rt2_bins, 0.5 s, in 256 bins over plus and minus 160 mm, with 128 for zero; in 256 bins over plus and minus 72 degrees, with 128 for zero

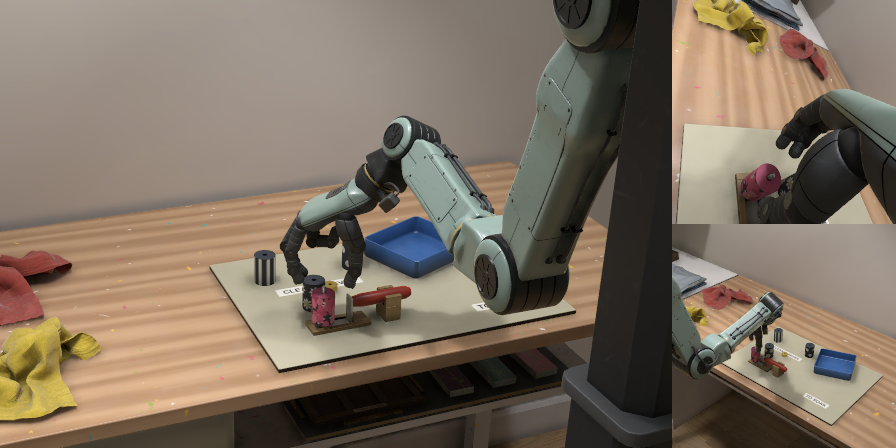R 613 89 106, 0 1 -100, 61 79 1, 61, tips 20 16 149, 30 96 150, 8 96 150, -13 48 79. Base. Camera -833 725 933, 83 -37 -42, -40 -92 2

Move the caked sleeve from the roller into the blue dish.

0 129 128 104 128 128 128 155 128 132 128 128 122 128 128 123 128 128 128 128 128 128 128
